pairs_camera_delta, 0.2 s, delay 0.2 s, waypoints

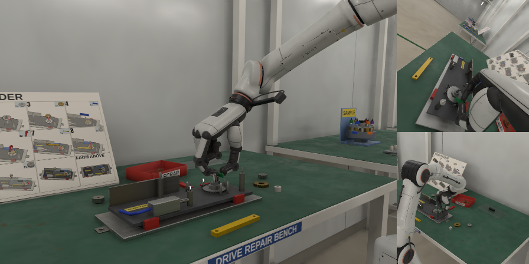R 50 115 818, -1 99 11, -89 4 -45, 0, tips 25 51 154, 26 80 156, 9 64 89, -14 61 80, -31 60 72. Camera 259, 0 -99 -12

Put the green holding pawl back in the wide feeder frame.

position x=-2 y=+5 z=+1 rotation rx=+0.1 ry=+0.2 rz=+0.1 thumb thumb_x=+2 thumb_y=+12 thumb_z=-5 index index_x=+2 index_y=-12 index_z=-6 middle middle_x=+0 middle_y=+0 middle_z=+0 ring ring_x=+0 ring_y=+0 ring_z=+0 little little_x=+1 little_y=-1 little_z=+0
